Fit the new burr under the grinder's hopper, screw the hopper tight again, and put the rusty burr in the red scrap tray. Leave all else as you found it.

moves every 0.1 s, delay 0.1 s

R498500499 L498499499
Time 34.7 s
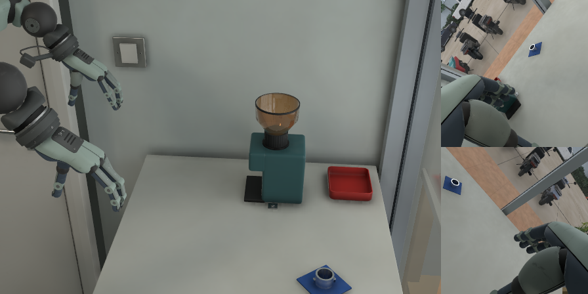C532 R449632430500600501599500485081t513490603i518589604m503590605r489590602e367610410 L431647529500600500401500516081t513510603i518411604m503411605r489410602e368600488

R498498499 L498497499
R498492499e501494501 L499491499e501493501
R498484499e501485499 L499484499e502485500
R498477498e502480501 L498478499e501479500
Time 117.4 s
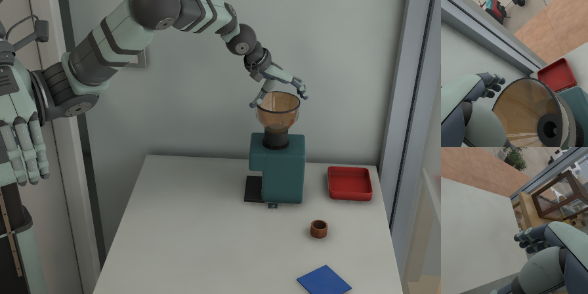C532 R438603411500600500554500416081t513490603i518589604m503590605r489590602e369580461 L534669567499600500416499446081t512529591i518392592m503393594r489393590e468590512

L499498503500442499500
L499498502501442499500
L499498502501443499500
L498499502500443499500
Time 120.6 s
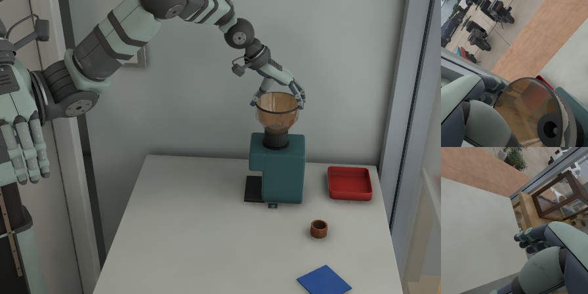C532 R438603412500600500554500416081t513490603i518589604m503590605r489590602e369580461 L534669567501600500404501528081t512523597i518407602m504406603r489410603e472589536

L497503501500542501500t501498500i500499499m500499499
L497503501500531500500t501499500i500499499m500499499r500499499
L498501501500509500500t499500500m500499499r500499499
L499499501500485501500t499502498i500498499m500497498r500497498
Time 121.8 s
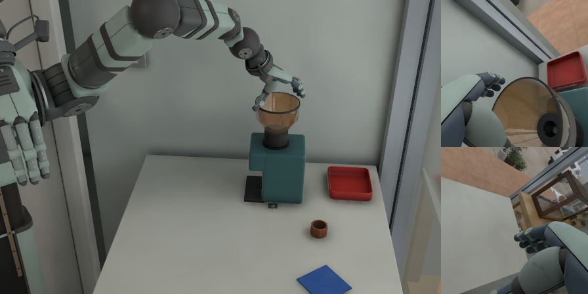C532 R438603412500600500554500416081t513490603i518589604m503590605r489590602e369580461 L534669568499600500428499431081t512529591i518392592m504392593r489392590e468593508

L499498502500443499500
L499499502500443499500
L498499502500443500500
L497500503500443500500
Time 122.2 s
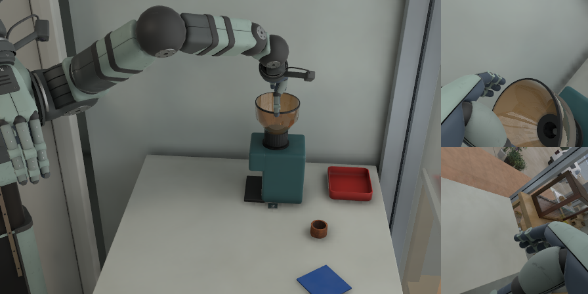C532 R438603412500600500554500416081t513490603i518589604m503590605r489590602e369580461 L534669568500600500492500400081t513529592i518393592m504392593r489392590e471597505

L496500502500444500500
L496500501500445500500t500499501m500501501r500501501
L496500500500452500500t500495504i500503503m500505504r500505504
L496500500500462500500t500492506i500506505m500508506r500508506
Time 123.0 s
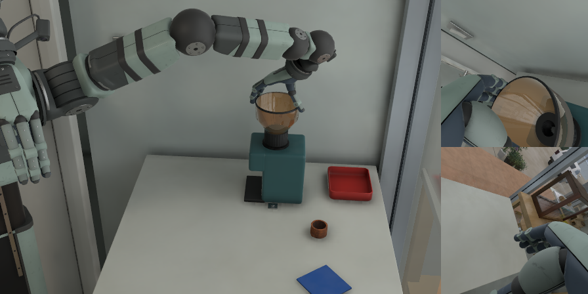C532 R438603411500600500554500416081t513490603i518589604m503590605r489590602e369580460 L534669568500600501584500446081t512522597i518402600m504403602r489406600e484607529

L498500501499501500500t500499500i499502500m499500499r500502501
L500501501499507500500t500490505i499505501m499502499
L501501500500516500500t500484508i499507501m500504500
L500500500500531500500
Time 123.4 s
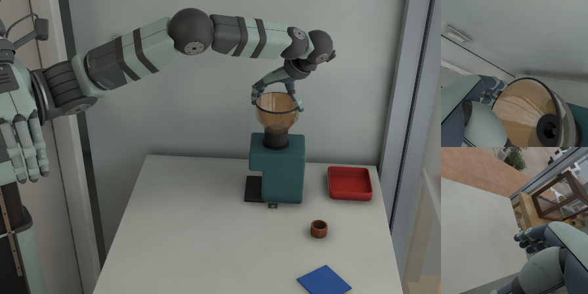C532 R438603412500600500554500416081t513490603i518589604m503590605r489590602e369580461 L533669569500600500581500441081t513522597i517405601m503405602r489408601e484607528

L499499500500545500500t501485505i501514505m500509503r501503501
L499499500500554500500m500510503
L499499500501558500500t500487504i501515505r501502501e480492455
L500500500501559500500t498487504r500502501
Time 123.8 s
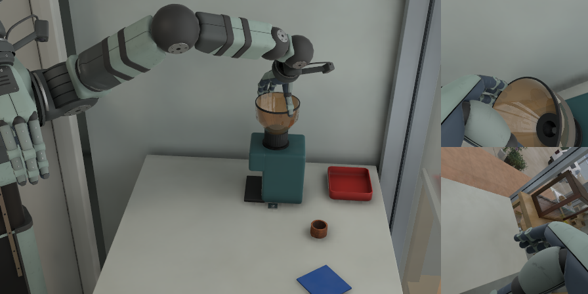C532 R438603411500600500554500416081t513490603i518589604m503590605r489590602e369580461 L534670568500600500516500401081t515519599i517406601m503406603r489409601e475599510

L500500500500560500500
L500500500500560500500t496487504r500502501
L499500500500560500500
L499501500500560500500t496488504r500503501e500486524
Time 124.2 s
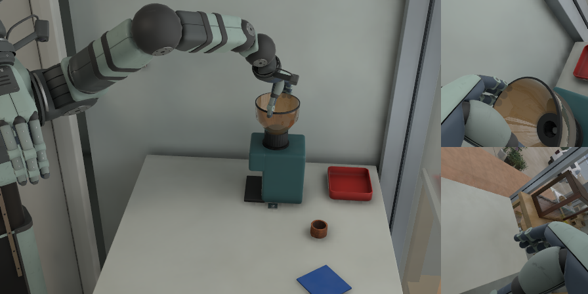C532 R438603411500600500554500416081t513490603i518589604m503590605r489590602e369580461 L534670568500600500444500417081t514519599i518406601m503406603r489409602e470596504

L498501500500560500500
L498501500500560500500
L498502500500560501500t497489504i500512504m500507502
L497502500500559500500t497496502i500504502m500502501r500501500
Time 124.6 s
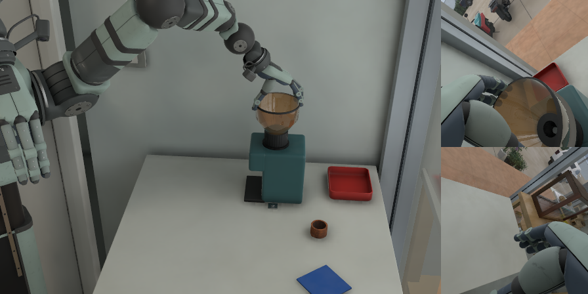C532 R438603412500600500554500416081t513490603i518589604m503590605r489590602e369580461 L534669567500600500400500500081t514520599i518406601m503406603r489409602e471589527

L497502500500556500500t500499500i500499500m500499500r500499500
L498503501500547501500t500500499m500499499
L498503501500535501500i500500499m500499499r500499499
L498501500500511500500t499501499i500500499r500498499
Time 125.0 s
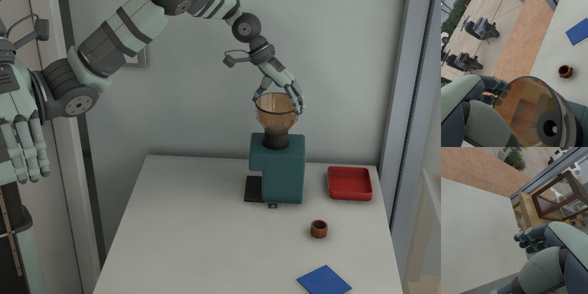C532 R438603412500600500554500416081t513490603i518589604m503590605r489590602e369580461 L533669567500600500419500559081t515521598i518403600m504404602r489408602e474592545

L499499500500487500500t498503498i500499498m500498498r500497498
L500498500500465501500t497506496i500494496m500492494r500492495
L500498500500451500500t496508493i500490492m500488490r500488492e495489447
L500498500500445499500t498507492i500491494m500490492r501490493
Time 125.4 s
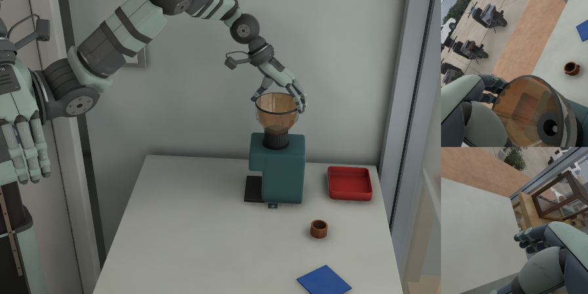C532 R438603412500600500554500416081t513490603i518589604m503590605r489590602e369580460 L534669567500600500403500526081t512527594i518398596m504397597r489401597e472589535

L500498501500444499500t500503496m500495496r501492494
L500498502500444500500t502500500r500495496
L499499503500444500500t502498502
L499499503500444499500e500520457
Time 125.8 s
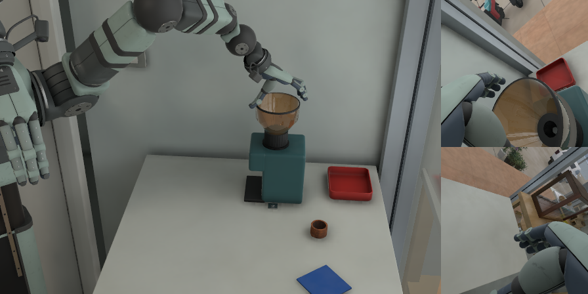C532 R438603411500600500554500416081t513490603i518589604m503590605r489590602e369580461 L534670567499600500415499448081t512530591i518393592m504392593r489393591e469591511

L500498502500444499500
L499499502500444500500
L499499502500444500500
L498499502501444499500
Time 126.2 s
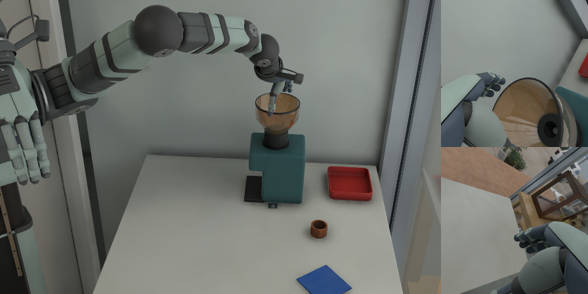C532 R438603411500600500554500416081t513490603i518589604m503590605r489590602e369580461 L534670568499600500479499402081t513529591i518393592m504392593r489392590e471598505

L497499502501444499500
L496500502500444500500
L496500501499445500500t500500501i500502501m500500501r500501501
L497501500499453500500t500496504i500505504m500504504r500505504
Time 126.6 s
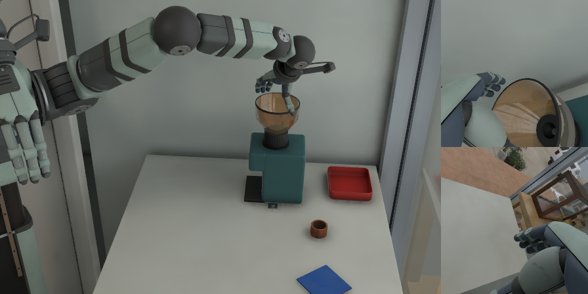C532 R438603412500600500554500416081t513490603i518589604m503590605r489590602e369580461 L534670569500600500549500413081t513529591i518393592m504392593r489392590e478601515

L497501500500463500500t500493506i500508506m500508506r500508506
L497501500500479500500t500490507i500510507m500511507r500511507
L497500499500492500500t500491506i500512508m500511508r500511507
Lt501500501i500512507m500511507r500512506
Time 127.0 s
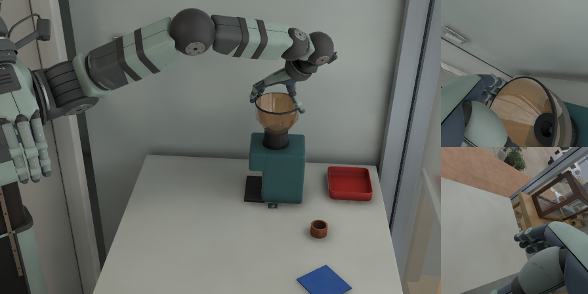C532 R438603412500600500554500416081t513490603i518589604m503590605r489590602e369580461 L534670569500600500582500442081t512523596i518401598m504401599r489401597e484606528

Lt501503497i499502500m500501500r500504502
L499500501500502500500t499496500i498506501
L500501500499508500500t499487505i498507501
L500500499500515500500t499483507i499507502m500503499
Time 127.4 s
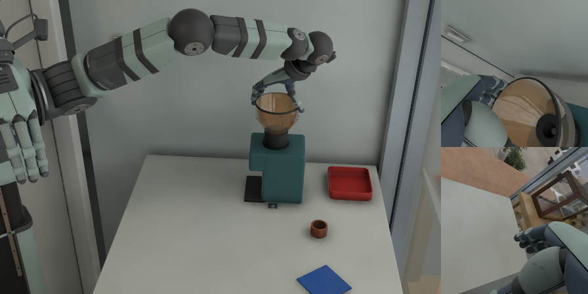C532 R438603412500600500554500416081t513490603i518589604m503590605r489590602e369580461 L534670569500600500580500440081t513521597i517404600m504404601r489407600e484606528

L499499499500528500500i501509504m500506502r500500501
L499499499500541500500t500486505i501512505m500507503r501503501
L499499499500550500500i501514505m500507503r501504501e482489458
L499499499500553500500t499487504i500514505r501505502
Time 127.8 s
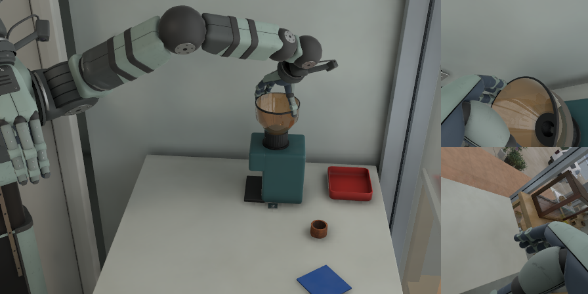C532 R438603412500600500554500416081t513490603i518589604m503590605r489590602e369580460 L534670568500600500537500407081t513518599i518404600m504405602r489407600e478601514

L499500499500554500500t498486504r500503501
L499500499500555500500
L499500499500556500500t497486504r500504501e488494486
L498500500500556500500
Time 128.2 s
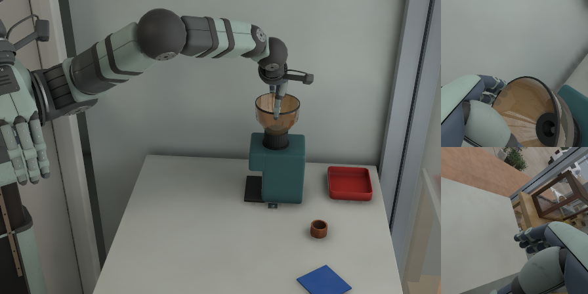C532 R438603412500600500554500416081t513490603i518589604m503590605r489590602e369580461 L534670567499600500459500409081t513518599i518404600m504405602r489407600e470598503

L498500500500555500500
L498500501500555500500
L497501501500555500500t496488504i501514505r501504501
L497501501500556501500e509491556
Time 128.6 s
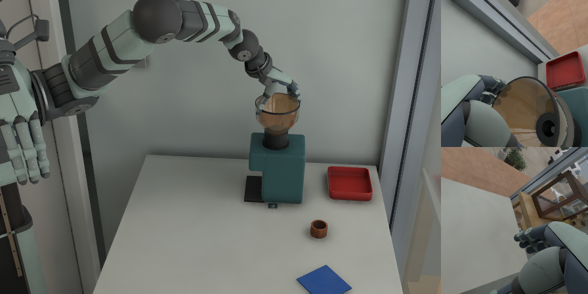C532 R438603412500600500554500416081t513490603i518589604m503590605r489590602e369580461 L534670567500600500406500466081t513518599i518404600m504405602r489408601e470591515

L497501501500556501500
L497502501500555501500
L497502501500550501500
L498499500500491500500t493486503i501512504r501502501
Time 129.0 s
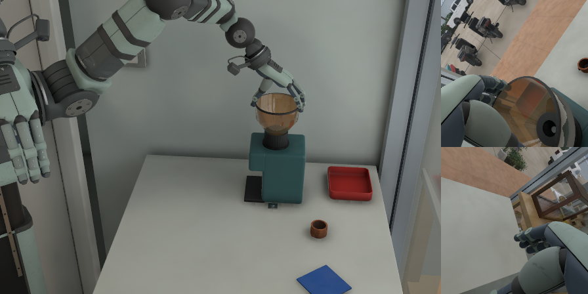C532 R438603412500600500554500416081t513490603i518589604m503590605r489590602e369581461 L533670567501600500405500532081t515519599i517404600m503406602r489409601e473590534

L498499498t489486504i504513505m501504501r502504502
Lr500501501
L499499499500500500500t504488504m499507501r500503501
Lt508488504i499513504r501504501
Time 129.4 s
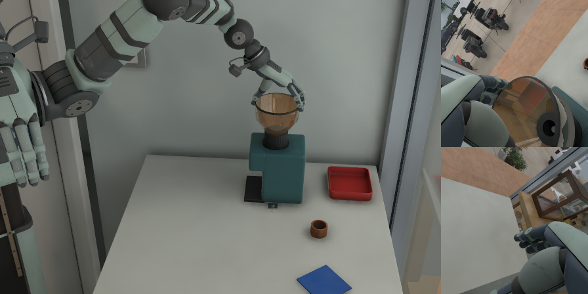C532 R438603411500600501554500416081t513490603i518589604m503590605r489590602e369581460 L533670567501600501401501516081t504518598i519404601m504405603r488409601e472589532

Lt509487504i498513504
L498499499500503500500
L498499498500505500500t507489504m498507501
L498499498500507500500
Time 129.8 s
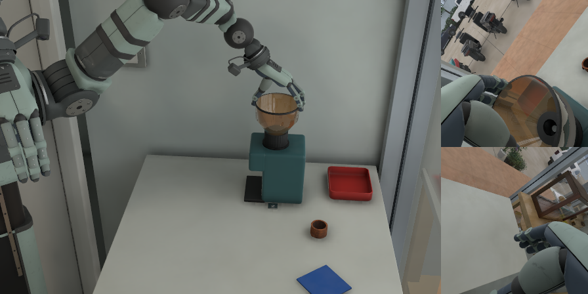C532 R438603412500600500554500416081t513490603i518589604m503590605r489590602e369581461 L533670567501600500402501521081t510517599i518403600m504405602r488409601e472590533

L498499498500507500500
L498499498500507500500i499514505m500506501r501505502
L497500498500508500500
L497500497500509500500t497488503i501514505r502504501
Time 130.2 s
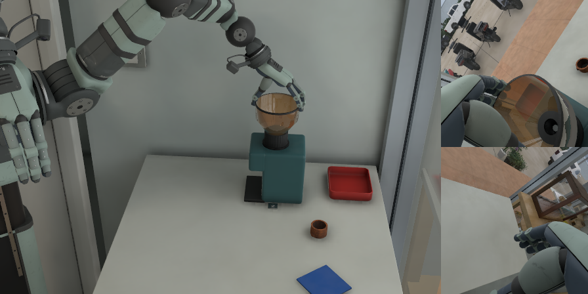C532 R438603412500600500554500416081t513490603i518589604m503590605r489590602e369581460 L533670568501600500405501530081t516518599i516403600m501406602r487411602e472590536

L497500497500508500500t494489503m502505501
L497500497500507500500
L497500497500506500500t492489502m503506501r503504501
L497500497499505500500t491489502i503515505
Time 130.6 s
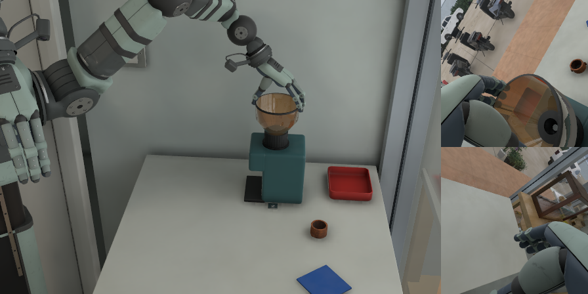C532 R438603412500600500554500416081t513490603i518589604m503590605r489590602e369581460 L533670568501600501407500537081t516517600i515403600m502406602r487411602e473591539

L497500497499505500500t489489502
L498499499500500500500
Lt487490502r504504501
L498499499
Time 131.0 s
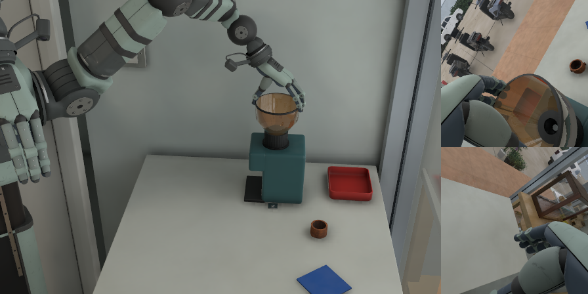C532 R438603412500600500554500416081t513490603i518589604m503590605r489590602e369581460 L533670568501600501407500536081t515517600i516403600m503406602r488410602e473590538

hold
Lt488489502i504515505r503505501
L498499499500502500500t493492503i502510504m501504501r502503501
L497499499500500500500t497498501i501503501m500501500r501501500
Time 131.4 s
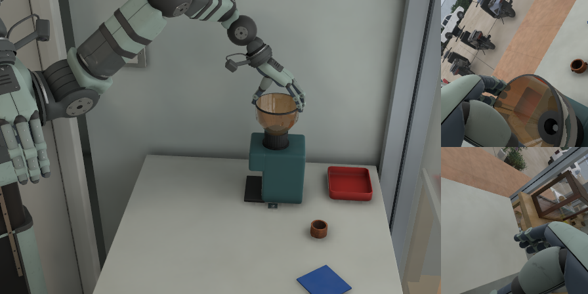C532 R438603412500600500554500416081t513490603i518589604m503590605r489590602e369580461 L533670568501600501406500535081t514519599i517404600m503406602r488411602e473590538

L497499499500498499500t500499500i499499500m500499500r500499500
Lt501499500i499499499m500499499
Lt500500499i500499499m500499499r500499500
L498499500500501500500t499501499i500500499m500499499r500499499
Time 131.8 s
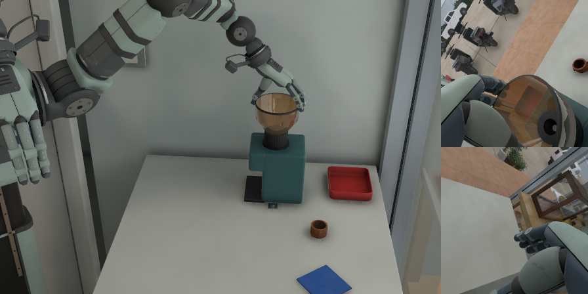C532 R438603412500600500554500416081t513490603i518589604m503590605r489590602e369580461 L533670567501600501406501533081t513520599i516401599m503404602r487408602e473590537

L498497500t501503498i500497498m500497498r500497498
L499493500500503500500t501507495i501493495m500492494r501493495
L500487499500505500500t500509492i501490492m500489492r502484489
L502482494500505500500t499508492i501491492m500489491r502483487
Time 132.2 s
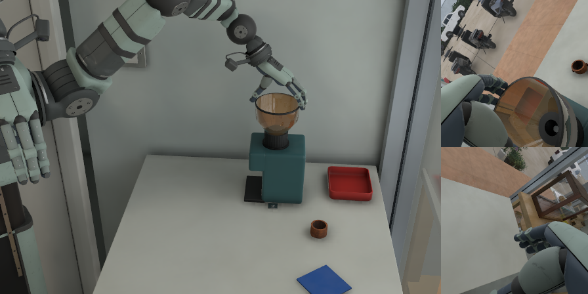C532 R438603412500600500554500416081t513490603i518589604m503590605r489590602e369580461 L533667567501600501407500537081t514526594i516395594m503397597r488401597e472589538

L506481486500503500500t499501499i501504503m501503503r501500501
L515489471500503500500t499490508i501511509m501510508r501512508
L522501458500505500500t500489509i501511509r500512509
L526510451500506500500t500490506i500510506m500510506r500510506
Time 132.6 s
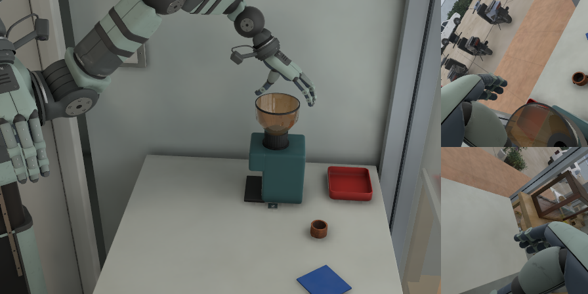C532 R438603412500600500554500416081t513490603i518589604m503590605r489590602e369581461 L539663556500600501409500542081t513523597i518400598m504401600r490403599e471589533

L526515450499506500500t500493503i500509505m500510504r500508504
L525516453499505500500t500495502i500510505m500511503r500510503
L522514457500505499500t500495502i500511504m500512502r500511501
L518511463500504499500t500495503i500512502m500510501r500511500
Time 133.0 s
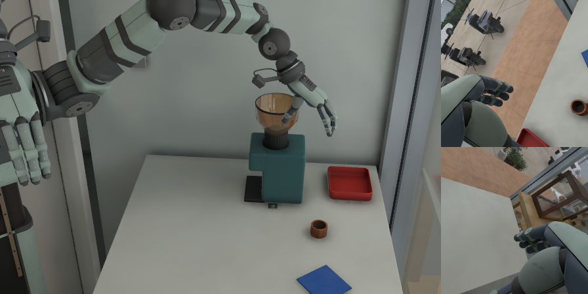C532 R438603412500600500554500416081t513490603i518589604m503590605r489590602e369580461 L550670535500600500413500549081t513515601i518411604m504413605r490414602e476594526

L515508469500503499500t500494503i500509501m500509500r500511500
L511506476500503500500t500493503i500507500m500506500r500505500
L507505483t500490502i500506500m500506500r500505500
L503502492t500491501i500506500m500505500
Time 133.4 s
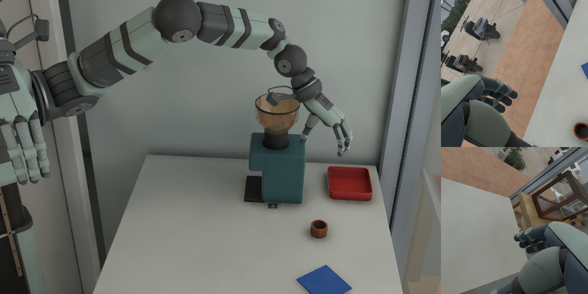C532 R438603412500600500554500416081t513490603i518589604m503590605r489590602e369580461 L555673525500600501415500553074t513509604i517421605m504422605r490423602e478598523

Lt500491500
L498498501499500499500
Lt500494500
Li500502500m500501500
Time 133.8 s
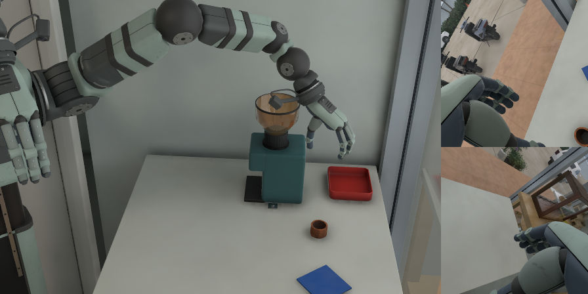C532 R438603412500600500554500416081t513490603i518589604m503590605r489590602e369580461 L556674524500600500415501553059t513498604i517426605m504426605r490425602e478598523

Li500500501
hold
L498499501i500499500
hold
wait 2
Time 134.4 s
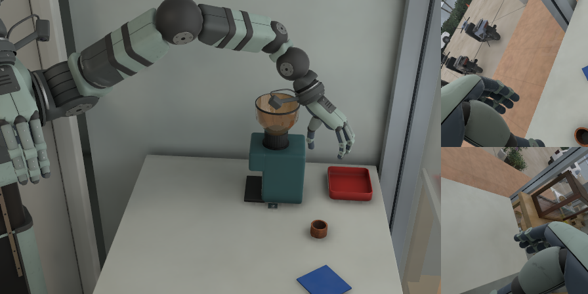C532 R438603412500600500554500416081t513490603i518589604m503590605r489590602e369580461 L556674524500600500415501553056t513495604i517426605m504427605r490425602e478598523

L498500500
R497503501e503505500 L498503500e503508497
R497509501e503511500 L498508501e502513498
R498516500e503518500 L498513500e501518500
R498521500e502522500 L498519500e501522501
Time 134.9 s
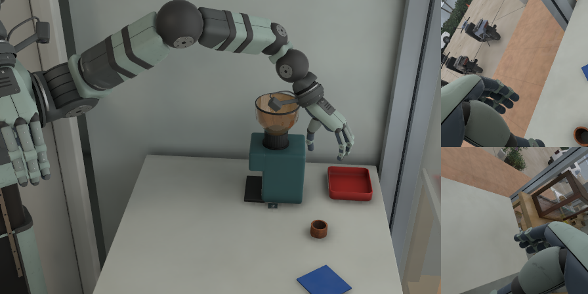C532 R438605412500600500554500416081t513490603i518589604m503590605r489590602e369584461 L556676524501600500415501553056t513495604i517426605m504427605r490425602e478603522

R497525501e500522498 L498524500e502525500
R497526501e499521497 L498525501e503526500
R497525500e499521497 L498524501e503525500
R497522500e501522499 L498521500e502523501
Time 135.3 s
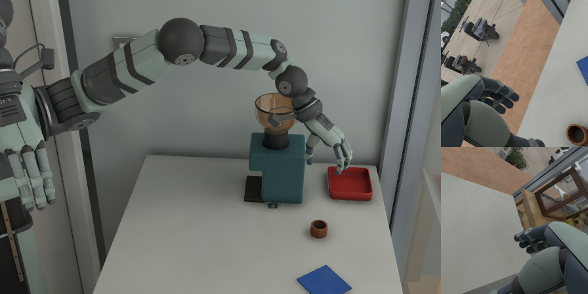C532 R438616412500600500554500416081t513490603i518589604m503590605r489590602e367592459 L556687524500600500415500553056t513495604i517426605m504427605r490425602e479612522

R498519501e504523501 L498519500e501522501
R498520501e504523501 L498518500e501522501
R498521501e503523500 L499520500e501523501
R497520501e503523501 L499519500e501523501
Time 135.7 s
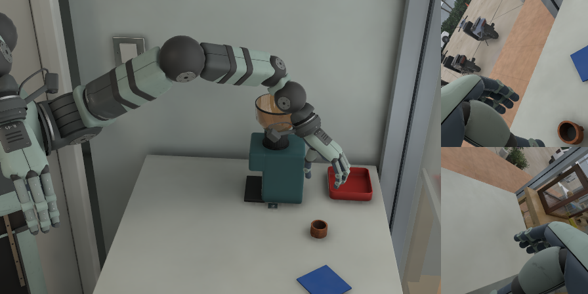C532 R438625412500600500554500416081t513490603i518589604m503590605r489590602e368601459 L556696524500600500415500553056t513495604i517426605m504427605r490425602e479621522

R497520501e503523501 L498519500e501523501
R498521501e503523501 L498519501e501523500
R498522500e502523500 L498520501e501523501
R498521500e503523501 L499519500e501523501
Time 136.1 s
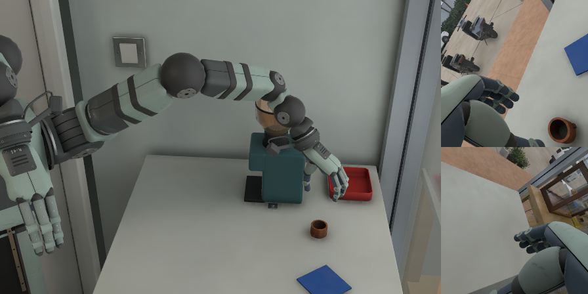C532 R438633412500600500554500416081t513490603i518589604m503590605r489590602e368608460 L556704524500600500415501553056t513495604i517426605m504427605r490425602e479628522

R497521500e503523500 L498520500e501523501
R497521501e503523500 L498520500e501523500
R497521501e503523500 L498520500e501523500
R498518501e505524502 L499517500e501522501
